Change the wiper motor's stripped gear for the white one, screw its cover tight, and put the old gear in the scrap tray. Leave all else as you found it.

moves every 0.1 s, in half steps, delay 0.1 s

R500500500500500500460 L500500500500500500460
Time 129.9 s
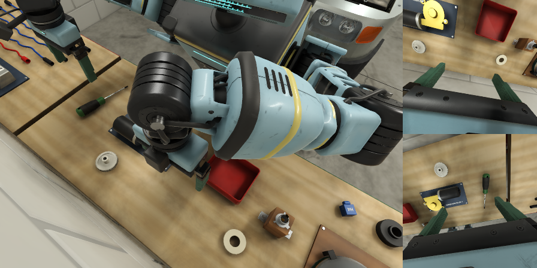C559 R426606358501600500418501557110e405575428 L493607292501600500582499443110e568572297

R498512511500502500460 L502498501503518503460
R495532527500506500460 L505494504509544505460
R490554545500510500460 L506492505510564506472
R487570558500512500470 L508492507512574508500e506518490
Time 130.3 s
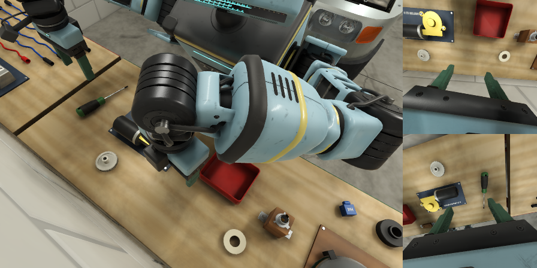C559 R426610362500600500419500559073e404577431 L494606292499600504568504427064e569573296

R484578563500512500500 L508492507512576511500e508516491
R486578565500514500500 L508490507511576515500e509518489
R488576559502512501500 L508490507511576518500e508522488
R492570546500510500500 L508490507511576518500e504522490
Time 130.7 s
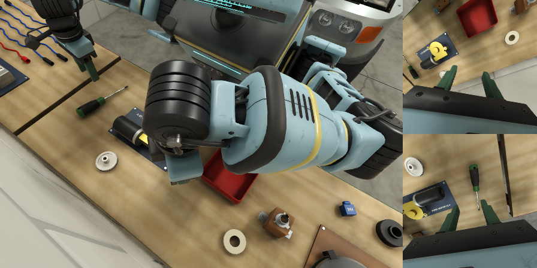C559 R422627375500600499426500567050e400588446 L496604294495599515517515403058e570577293

R493560529 L508492507508576521500e504522490
R497548513501502498500 L508490507507574522500e505518491
R499530504 L509490505506574524500e514506496
R500512500 L509490505506574527500e511504496
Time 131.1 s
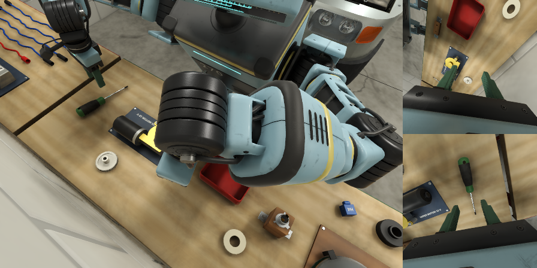C559 R421639381500600500428500569050e399595454 L497602295491596526460520411058e571582291

L508490507506572529500e507516492
L506490508505572531500e508514494
L508490507503570532500e511506496
L508488507502570534500e507512495
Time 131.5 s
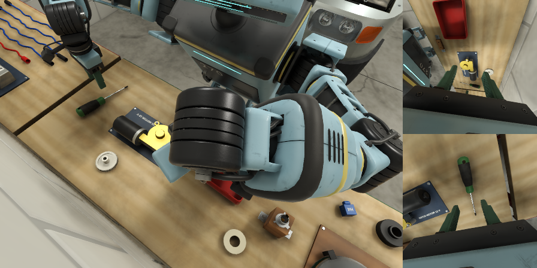C559 R421640381501600500428500569050e399596454 L499599297487592536416509447058e574584290

L508488507502570537500e504520493
L508490507504568538500e502524491
L509490505503566540500
L507490504500566543500
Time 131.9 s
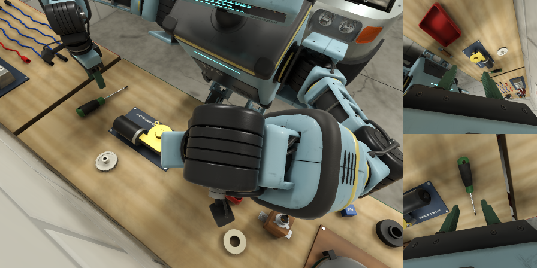C559 R421640381500600500428500569050e399596454 L501597298483587546401484495058e575588289

L506490505499566544500
L508490507499564544500e505512497
L508488507499562547500e513506498
L509488505499560550500e507514495
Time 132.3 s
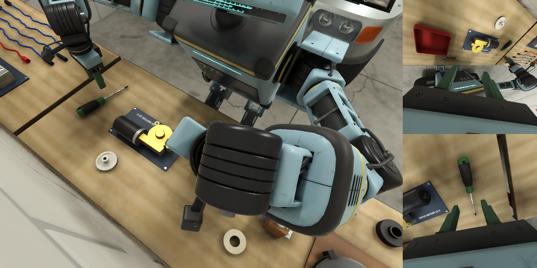C559 R421640381501600500428500569050e399596454 L502595299480581555421453540058e575593287

L508490507499554547500e500522494
L505494504498544538500e498520496
L503494503499528526500
L502496501499512510500
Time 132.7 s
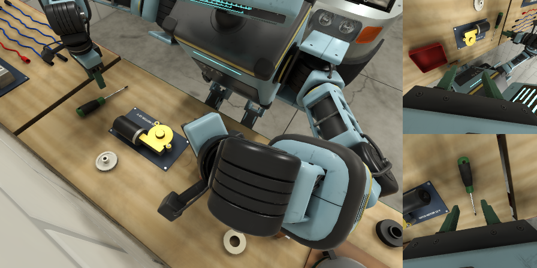C559 R421640381500600500428500569050e399596454 L504593300477574563459434563058e576596287

hold
L500500500500500500500
hold
R490512494
R475532483500502500500
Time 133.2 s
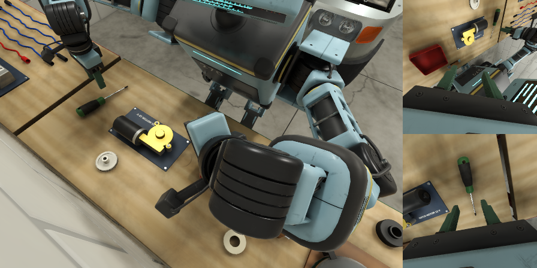C559 R421640381500600500428500569050e399596454 L504592300477574563463433564058e576597286

R476552482
R488566489e497514495
R497568497499500502500
R500564500
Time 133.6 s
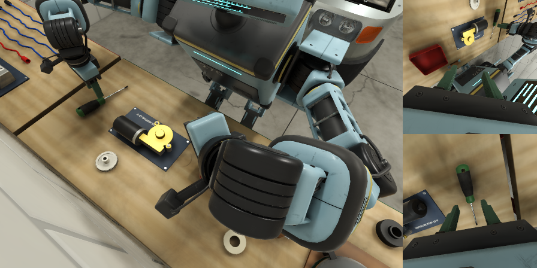C559 R417650378501600500429500570050e398599453 L504592300477574563462433564058e576597286

R500552500
R500536500
R502520501
hold
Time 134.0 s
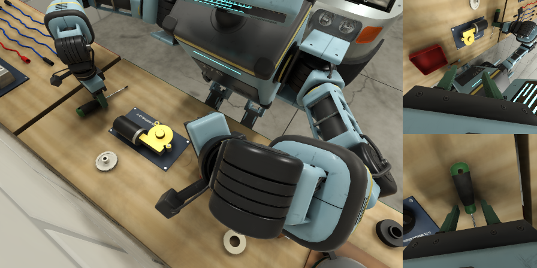C559 R417661378500600500429500570050e397602453 L504592300477574563462433564058e576597286

R500502500
hold
hold
R500498500500500500460
R500498500500500500460
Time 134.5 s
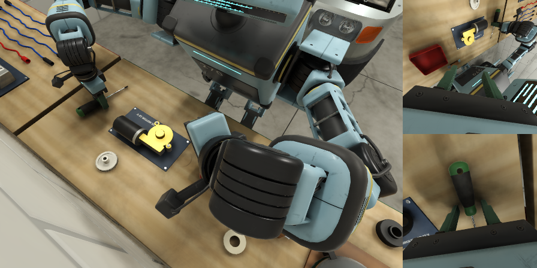C559 R417663378500600500429500570050e397603453 L504592300477574563462433564058e576597286

R500500500500500500460
R500500500500500500466
hold
hold
R500470500
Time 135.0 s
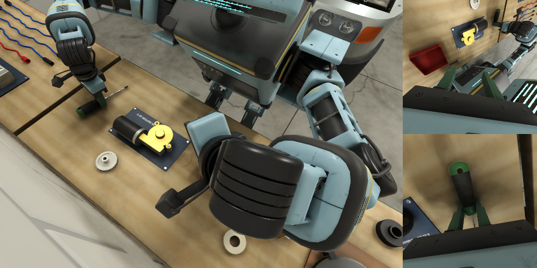C559 R417662378500600500429500570026e397603453 L504592300477574563462433564058e576597286

R500440500
R500418500e504472501
R501410498e505464497
R509406492498496499500e505464491
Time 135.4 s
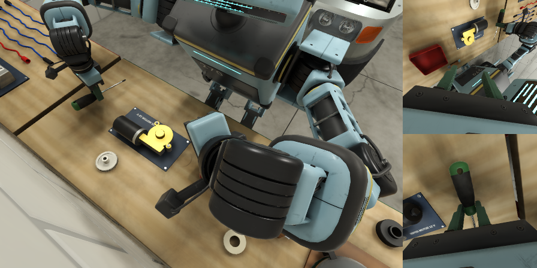C559 R417651378500600500429500570026e398599453 L504592300477574563462433564058e576597286

R520410483494490498500e505466486
R546428463484476497500e502476470
R571450443476464494500e499488459
R586468429470456495500e498492453
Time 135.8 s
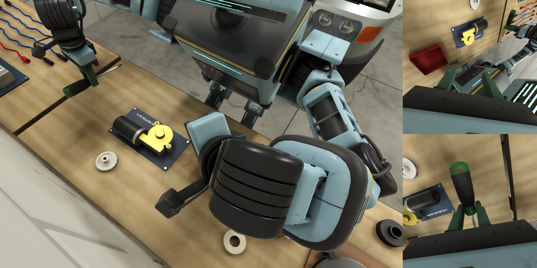C559 R422633374502600494423505563026e399592450 L504592300477574563462433564058e576597286

R591474423469454496500e500486452
R593476425466454499500e505482446
R593474425463456502500e507480447
R594474426462456504500
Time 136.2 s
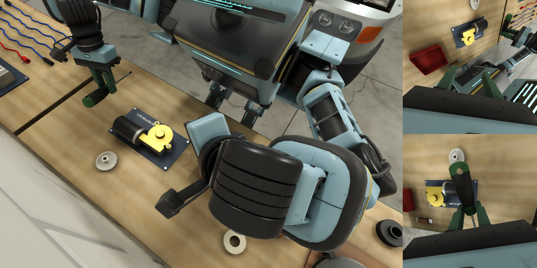C559 R442626358509596473407518531026e399589439 L504592300477574563462433564058e576597286

R593474425462456507500 L496502502
R593474425462458509500 L477504514
R593474425461460511500e521480431 L455504530
R585476431463464512500 L443506540
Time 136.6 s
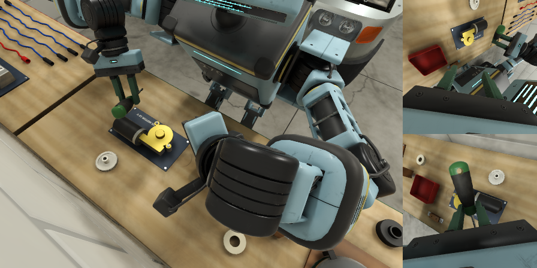C559 R462620342517586452401516495026e401586424 L502593302477574563462433564058e574597287

R577476440465468512500 L439506542
R561482452472476510500 L448506534
R542486465479484508500 L462504525
R522492482489492504500 L480502514
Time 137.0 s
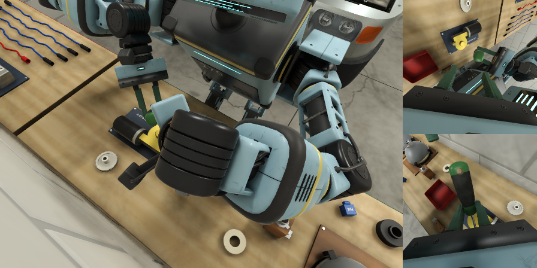C559 R479616329523575437405503469026e406583411 L490594310478574563462434565058e565597288

Le502494501
hold
hold
hold
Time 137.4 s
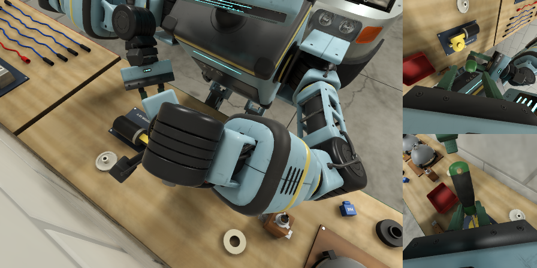C559 R482615327524572435406500466026e407583409 L487594312477574563462433564058e563596289

L492514515
L485530529
L482540535
L484542536
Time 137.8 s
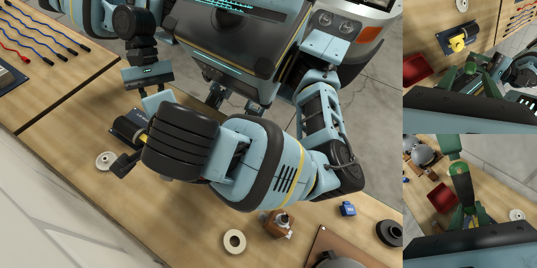C559 R482615327524572435406500466026e407583409 L486597315477574563462433564058e563598288

L487542536
L488540535
L489532528e498512499
L491524519
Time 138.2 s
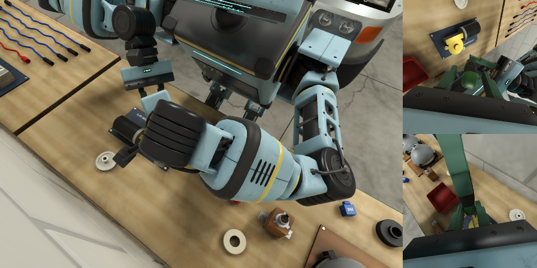C559 R482615327524572435406500466026e407583409 L482607324477574563462433565058e562604288

L496512510
hold
hold
hold
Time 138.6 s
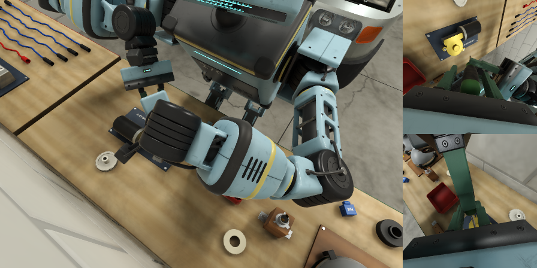C559 R482615327524572435406500466026e407583409 L482610326477574563462433564058e563605288

hold
L500500500500500500460
L500500500500500500460
L500500500500500500460
L500500500500500500461
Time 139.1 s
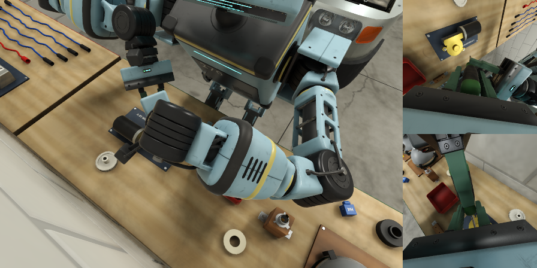C559 R482615327524572435406500466026e407583409 L482610325477574563462433564032e563605288

hold
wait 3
B496500500
B483498500
B468497499
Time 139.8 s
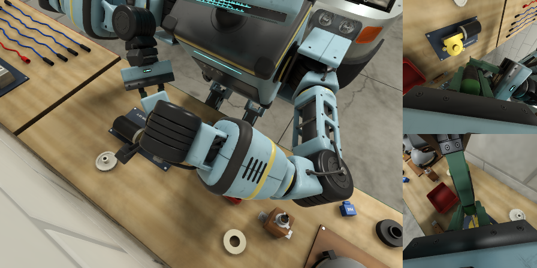C559 R482615327524572435406501466026e407583410 L482610326477574564462433564029e563605288

B460496499
B462496499
B475498499
hold
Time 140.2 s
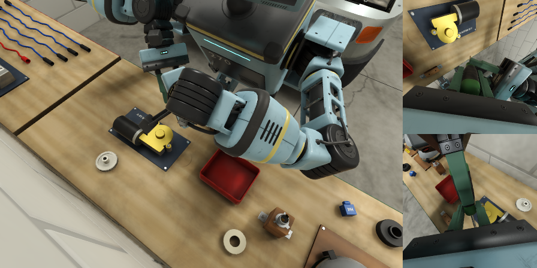C559 R490614343524572434406500466026e414583423 L490609342477574563463434565029e570605301

hold
hold
hold
R502496504499500502500
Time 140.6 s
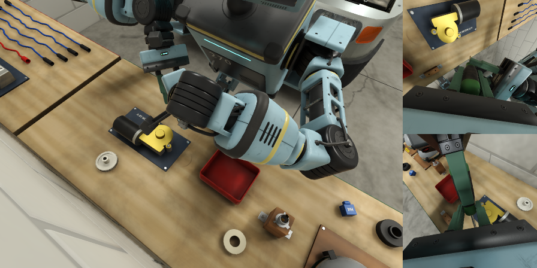C559 R490615342524572435406501466026e415583425 L489610341478574564463433564029e571605303

hold
hold
hold
hold
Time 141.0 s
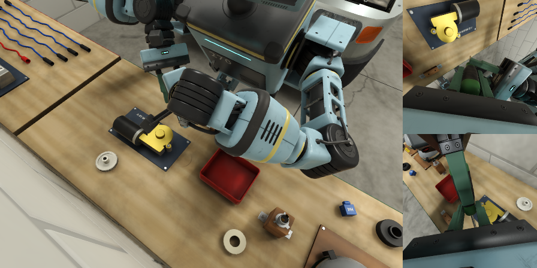C559 R490615342524572435406500466026e415583425 L490610341477574563463433565029e571605303

R500500500500500500520 L500500500500500500500
R500500500 L500500500
hold
hold
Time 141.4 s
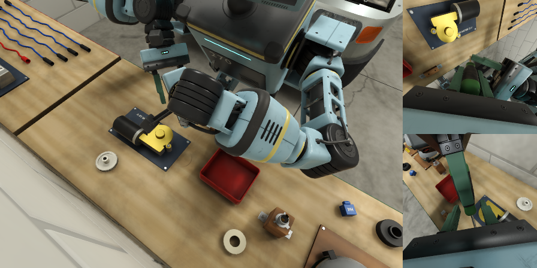C559 R490615342524572435406500466046e415583425 L490610341477574563463433565029e571605303

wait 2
R499498502
R494482516
R487462536
R474448554504504498500
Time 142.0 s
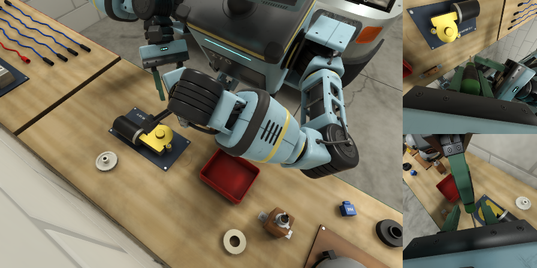C559 R489612345524572435406500466046e415583426 L490610341477574563463433565029e571605303

R460448563510508495500
R433474561523522489500e483498571
R407510554537536482500e482512566
R394530548544546480500e485518553
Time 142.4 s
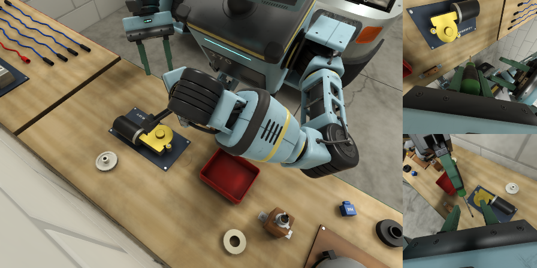C559 R477604358521578441403509478046e412581440 L490610341477574563463433565029e571605303

R390538547546550484500e489518543
R390538547546552487500e491516537 L485498508483506498500
R391536545545554489500e494512532 L466492518459514496500
R387536547542556494500e496508526 L449486527440522492500
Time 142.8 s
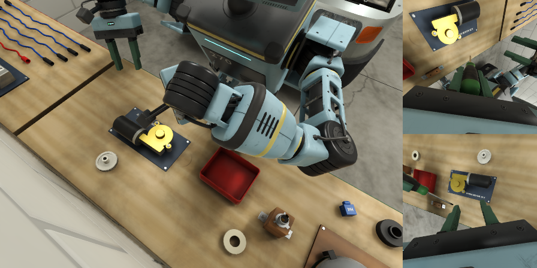C559 R454612368513592464405522520046e409585450 L488609342480580557465440571029e569603304

R388536548541558499500e497508519 L444484530434526490500
R395534544538556502500e498508511 L444486528434528487500
R405530539533552505500e499506507 L446492525438526486500e415420588
R423524533526542507500e499504504 L463510518455518487500e450442566
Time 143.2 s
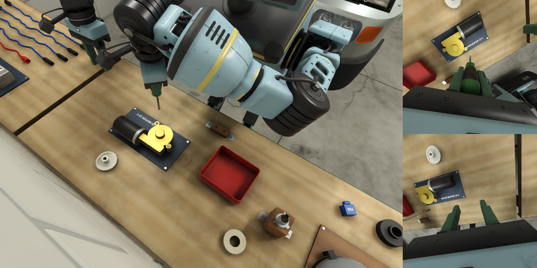C559 R431620377505599488422511562046e408587455 L476607348495599516478483596029e549585317

R443516525519530506500 L482528508477510493500e479476530
R469510510512518505500 L496526499493504499500
R489504501
hold
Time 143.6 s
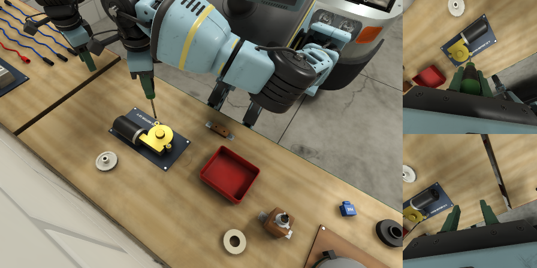C559 R420623381500600500436500577046e408588456 L472611349500600500485500599029e543578325

L500500503
hold
hold
hold
hold
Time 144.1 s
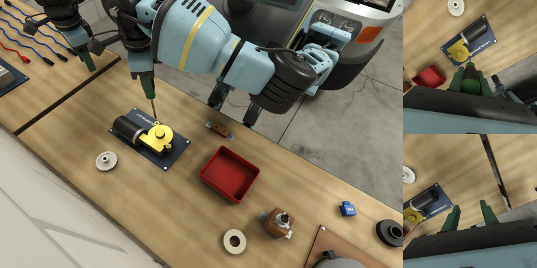C559 R420623382500600500436500577046e408588456 L472611350500600500485500599029e543578325

L499512502
L497524503498498499500
R500500500 L497524503
L500518503
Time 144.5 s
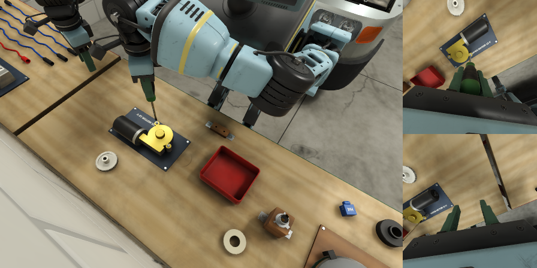C559 R420623382500600500436500577046e408588456 L472614350500600499484501599029e542579325

L502518501
L501518498
L498512499
hold
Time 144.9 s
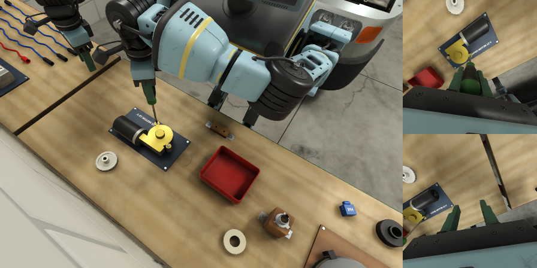C559 R420622382500600500436500577046e408588456 L472617350500600499484500599029e542581324

hold
hold
L500508500
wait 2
L499508502500452500500e500492503
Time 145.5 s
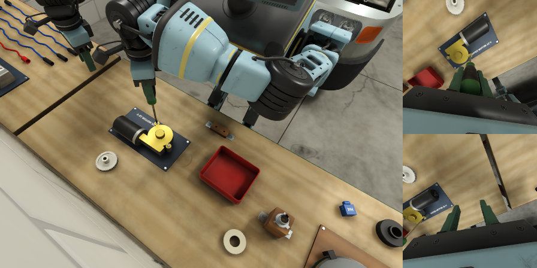C559 R420623382500600500436500577046e408588456 L472617350500600499484501599029e542581324

L499508502501402498500e502482507
L499508502501382498500e505480507
L497508503501380498500e505482507
L497508503501380498500e505482507
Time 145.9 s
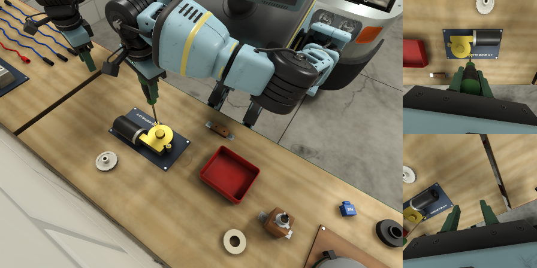C559 R420622382500600500436500577046e408588456 L472617351500600500425501566029e543578325

L499506502501380498500e506480508
L499504502501380498500
L499504502501380498500e508478509
L499504502500380500500
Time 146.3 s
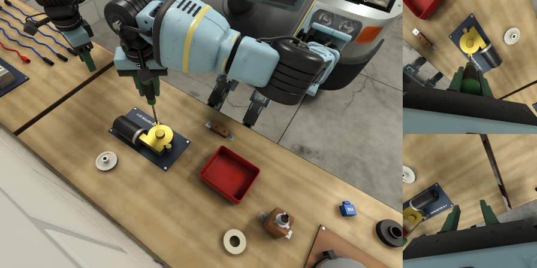C559 R420623382500600500436500577046e408588456 L472617351501600500401501483029e544574327

L499504502500380500500e508474512
L497504500503380500500
L497504500503380500500e507472517
L497504500501380498500
